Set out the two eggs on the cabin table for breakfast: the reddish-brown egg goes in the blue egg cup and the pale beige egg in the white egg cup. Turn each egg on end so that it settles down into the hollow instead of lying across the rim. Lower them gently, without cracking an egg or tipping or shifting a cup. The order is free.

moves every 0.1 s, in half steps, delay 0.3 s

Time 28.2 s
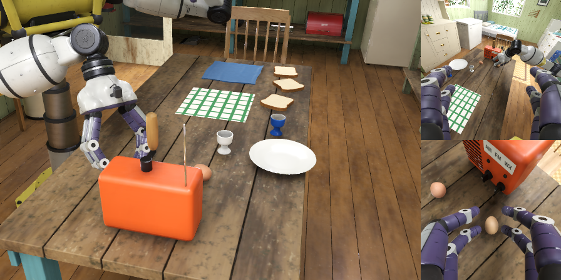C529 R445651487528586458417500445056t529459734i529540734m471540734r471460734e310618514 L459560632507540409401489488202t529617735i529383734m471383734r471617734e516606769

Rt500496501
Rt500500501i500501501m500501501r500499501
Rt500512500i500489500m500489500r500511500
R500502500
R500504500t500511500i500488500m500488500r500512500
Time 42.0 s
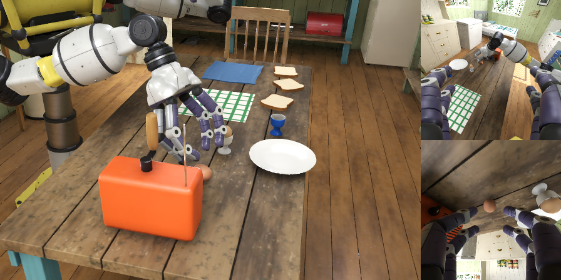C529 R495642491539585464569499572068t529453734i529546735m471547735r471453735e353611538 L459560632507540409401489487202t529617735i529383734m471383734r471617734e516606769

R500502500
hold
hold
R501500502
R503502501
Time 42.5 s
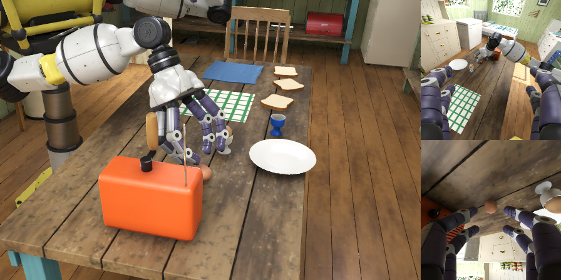C529 R495643490538585464570499572068t529453734i529546735m471547735r471453735e353610537 L459560632507540409401489488202t529617735i529383734m471383734r471617734e516606769

hold
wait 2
R506512493t500505500i500495500m500495500r500505500
R513526485498500501500
R519536483t500505500i500495500m500495500r500505500
R518532485i500496499m500496499r500504499
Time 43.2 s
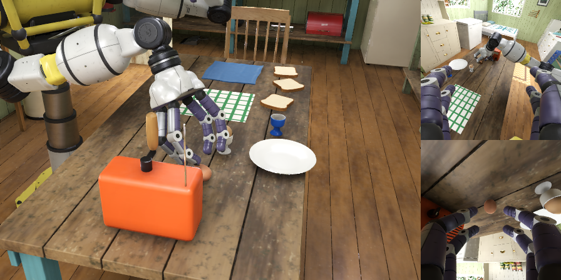C529 R496643491538585464570499572068t529453734i529546735m471547735r471453735e353610538 L459560632507540409401489488202t529617735i529383734m471383734r471617734e516606769

R513524490t500500501i500499500m500499500r500501500
R507516492t500500501
R505508496t500500499
Rt500500499
hold
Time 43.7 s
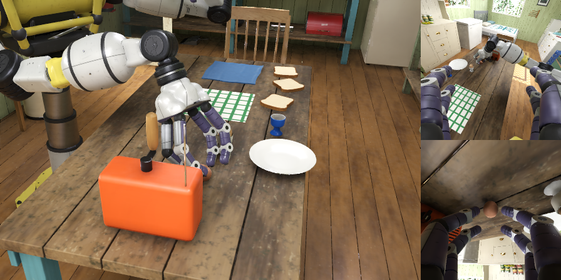C529 R499650487538585463570500572056t529459735i529540734m471541734r471460734e356610541 L459560632507540409401489487202t529617735i529383734m471383734r471617734e516606769

hold
R500502500t500505500i500494500m500494500r500506500
R501504502t500511500i500488500m500488500r500512500
R503506501t500511500i500488500m500488500r500512500
Rt500506500i500495500m500494500r500505500
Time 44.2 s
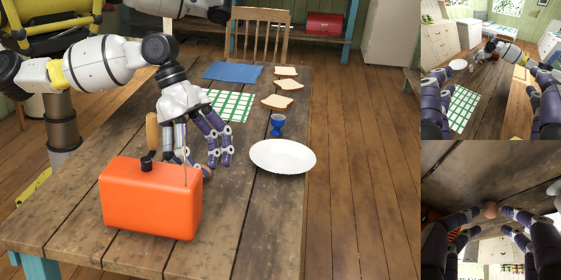C529 R500651486538585463570500572056t529459734i529541735m471541734r471459734e356610541 L459560632507540409401489488202t529617735i529383734m471383734r471617734e516606769

R500504500t500501499i500496498m500498499r500502499
Rt500504498i500492497m500495498r500505498
Rt500507498i500488496m500491497r500509497
R500500500t500507498i500490497m500493497
R500498500t500509498i500488497m500494498r500506498
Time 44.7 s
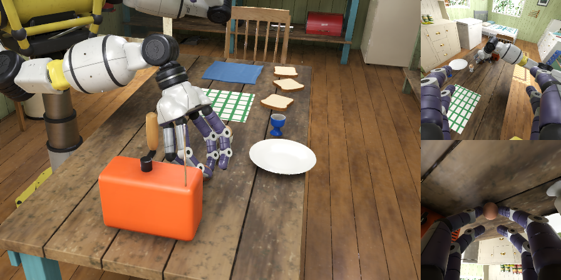C529 R500652486538585463570500572037t529468734i529531734m471529734r471471734e356611541 L459560632507540409401489488202t529617735i529383734m471383734r471617734e516606769

R500496500r500504499
R500490500
R500482500t500509497
R501466502497496503500
R503454503494492505500
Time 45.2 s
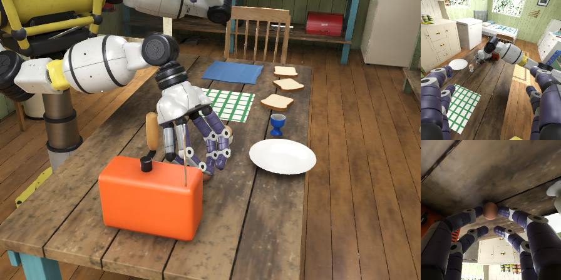C529 R500652486538585463570500572035t529469734i529530734m471519731r471481731e356611541 L459560632507540409401489488202t529617735i529383734m471383734r471617734e516606769

R504446505492488506500
R502452504491488509500
R501470502494492507500
hold
R500502500500500500500
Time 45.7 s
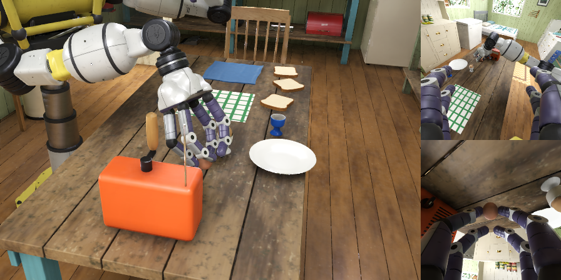C529 R501641487538584461564506576035t529469734i529530734m471519731r471482731e358605541 L459560632507540409401489488202t529617735i529383734m471383734r471617734e516606769

hold
R503496503497498499500
R509482509492490506500
R513466518485480511500
R522448529479470516500
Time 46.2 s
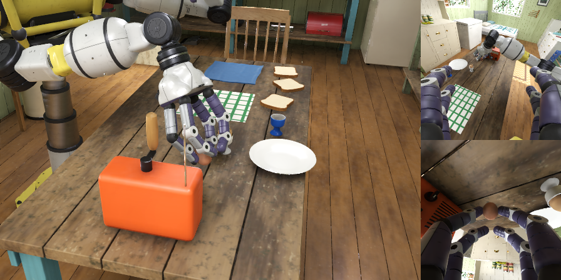C529 R501639487537584461562509578035t529469734i529530734m471519731r471482731e359602541 L459560632507540409401489488202t529617735i529383734m471383734r471617734e516606769

R526442539472464521500
R531444545471462522500
R533448549471462522500
R534454551471462522500
R536460554472462521500
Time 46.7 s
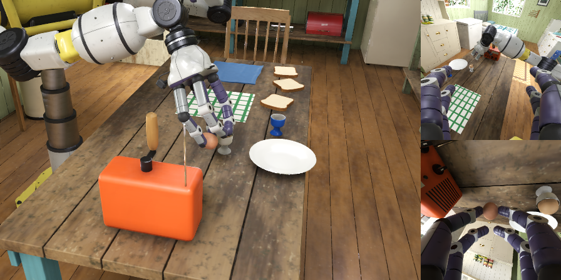C529 R507626495536581453534535587035t529469734i529530734m471519731r471482731e364593545 L459560632507540409401489488202t529617735i529383734m471383734r471617734e516606769

R538464560472462521500
R537468558472462521500
R539472561472460521500
R538480560472462521500
R539482561472462520500
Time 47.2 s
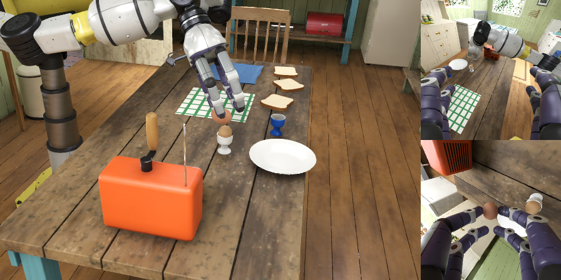C529 R516616508538575446497560580035t529469734i529530734m471519731r471482731e369585551 L459560632507540409401489488202t529617735i529383734m471383734r471617734e516606769

R540486563472460520500
R537492562472460521500e514498522
R536494560472460521500
R537498558472462520500
R535502557472462520500
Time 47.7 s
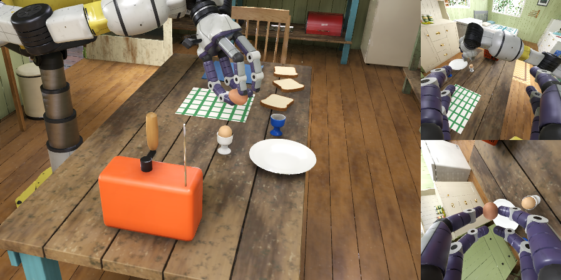C529 R526611525544568441457574552035t529469734i529530734m471519731r471482731e374580558 L459560632507540409401489488202t529617735i529383734m471383734r471617734e516606769

R535508557472460521500
R534510555472460521500
R532514551473460519500
R530518548474460521500
R528522542474460521500
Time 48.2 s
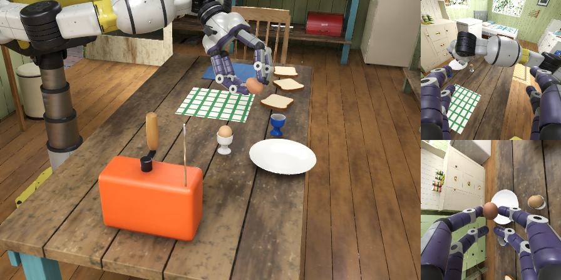C529 R537611540552562441429570510035t529469734i529530734m471519731r471482731e378578564 L459560632507540409401489488202t529617735i529383734m471383734r471617734e516606769

R527522540474460521500
R525526535472460521500
R523530531472460521500
R521534528474460521500
R518534520474460521500
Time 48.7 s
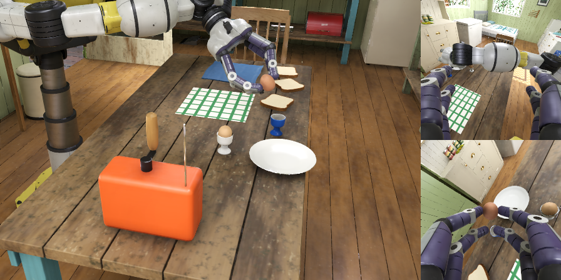C529 R545617553561558446421550465035t529469734i529530734m471519731r471482731e380578567 L459560632507540409401489488202t529617735i529383734m471383734r471617734e516606769

R516538515474460521500
R512540512474460521500
R510544507474460521500
R509546500476462520500
R505548498486476513500
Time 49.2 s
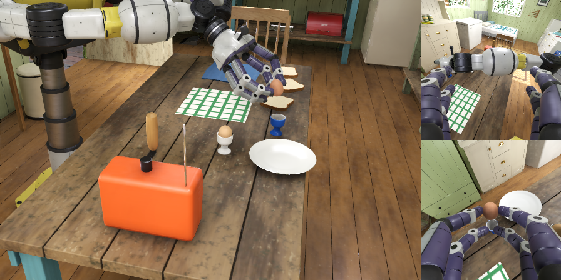C529 R551626559568558454434519427035t529469734i529530734m471519731r471482731e380579567 L459560632507540409401489488202t529617735i529383734m471383734r471617734e516606769

R505544498
R502528499
hold
hold
R500498500
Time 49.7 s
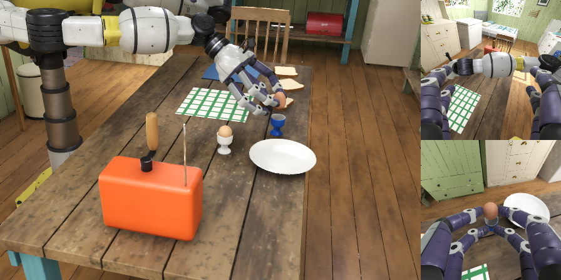C529 R553638560570559460451500413035t529469734i529530734m471519731r471482731e380582566 L459560632507540409401489487202t529617735i529383734m471383734r471617734e516606769

hold
hold
R498508501
R497518499498500501500
R498528496
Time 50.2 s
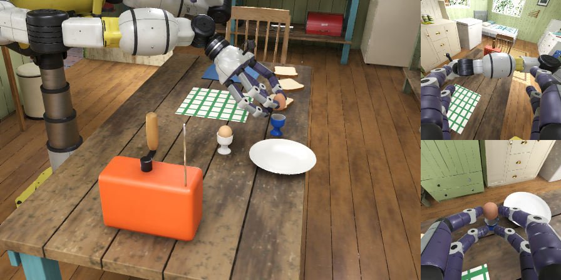C529 R553639560570559461451501413035t529469734i529530734m471519731r471482731e379583566 L459560632507540409401489488202t529617735i529383734m471383734r471617734e516606769

R501530497
R502528499
R502524499
R502520499
R502516499
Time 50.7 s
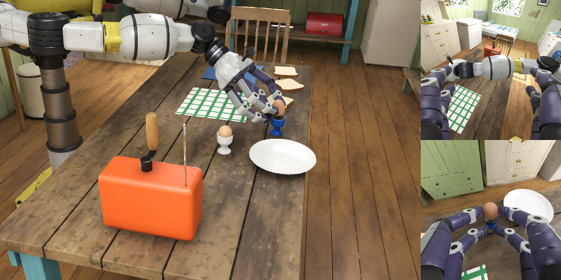C529 R553645560570559460451500413035t529469734i529530734m471519731r471482731e380586566 L459560632507540409401489488202t529617735i529383734m471383734r471617734e516606769

R502512499
R502510499
hold
hold
hold
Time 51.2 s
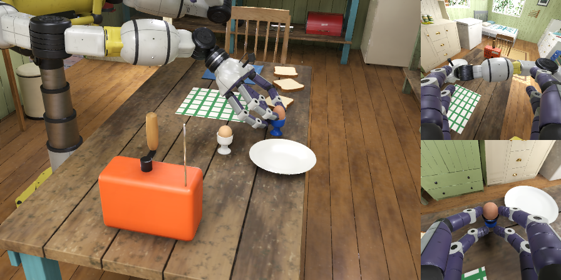C529 R553649559570559460451500413035t529469734i529530734m471519731r471482731e380588567 L459560632507540409401489488202t529617735i529383734m471383734r471617734e516606769

hold
hold
hold
R500498500
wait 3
Rt500505498i500494498
Rt500501500i500499500
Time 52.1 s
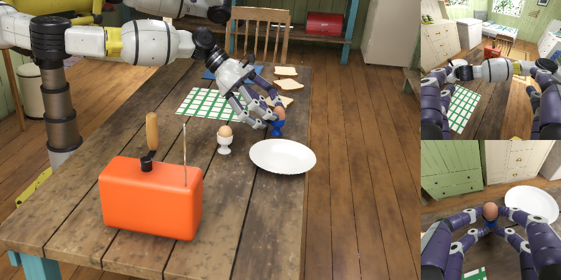C529 R554649559570559460451500413035t529469734i529530734m471519731r471482731e380589567 L459560632507540409401489488202t529617735i529383734m471383734r471617734e516606769

Rt500498500i500502500m500502500r500498500
Rt500496500i500504500m500505500r500495500
Rt500489500i500510500m500515502r500484502
Rt500479500i500521500m500528503r500471503
Rt500480500i500522500m500530503r500470503
Ri500515500m500521502r500479502
Rm500511501r500489501
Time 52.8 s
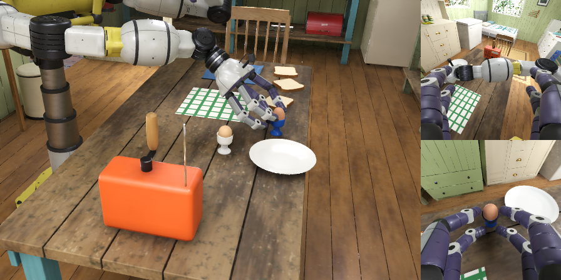C529 R554649559570559460451500413053t529460735i529538735m471529732r471471732e380589567 L459560632507540409401489488202t529617735i529383734m471383734r471617734e516606769

hold
hold
hold
R496496502r500499500
R491490504
R481476511
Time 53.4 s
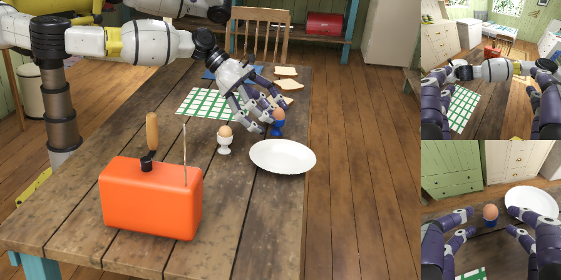C529 R554649559570559460451500413088t529443735i529557735m471556734r471444735e380589567 L459560632507540409401489488202t529617735i529383734m471383734r471617734e516606769

R470464516
R463450519
R454440525
R450436529
R450436529
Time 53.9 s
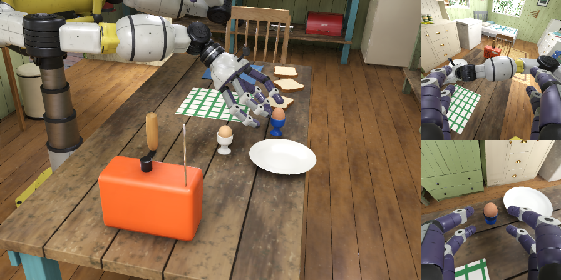C529 R548643562570559460451500413088t529443735i529557735m471556734r471444735e377586562 L459560632507540409401489488202t529617735i529383734m471383734r471617734e516606769

R455440527
R462448522502500504500
R474466514
R489484505
hold
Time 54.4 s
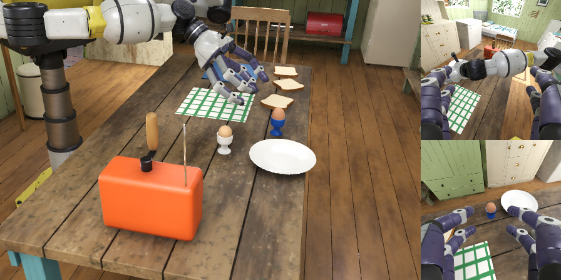C529 R534626571571558460451500413088t529443735i529557735m471556734r471444735e369574551 L459560632507540408401489488202t529617735i529383734m471383734r471617734e516606770

hold
hold
hold
hold
hold
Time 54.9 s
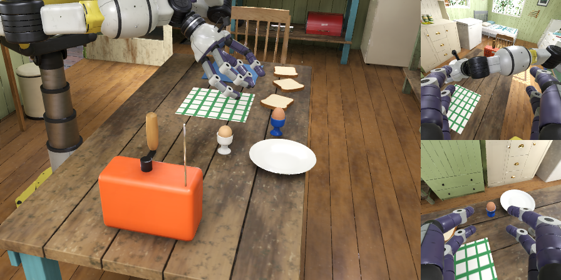C529 R533624571570559461451500413088t529443735i529557735m471556734r471444735e369572551 L459560632507540409401489488202t529617735i529383734m471383734r471617734e516606769

hold
hold
hold
hold
hold
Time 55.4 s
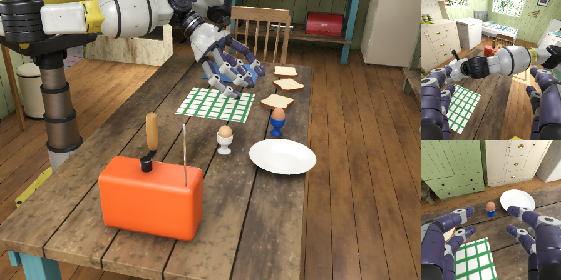C529 R533624571570559461451500413088t529443735i529557735m471556734r471444735e369572551 L459560632507540409401489488202t529617735i529383734m471383734r471617734e516606769

hold
hold
hold
hold
hold
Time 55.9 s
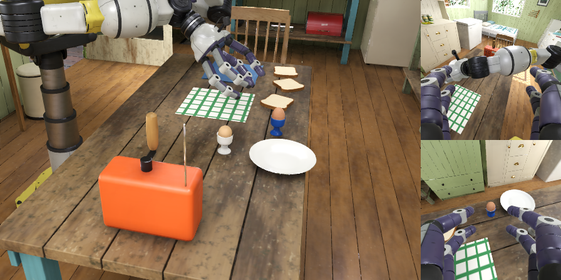C529 R533624571570559461451500413088t529443735i529557735m471556734r471444735e369572551 L459560632507540409401489488202t529617735i529383734m471383734r471617734e516606769

done
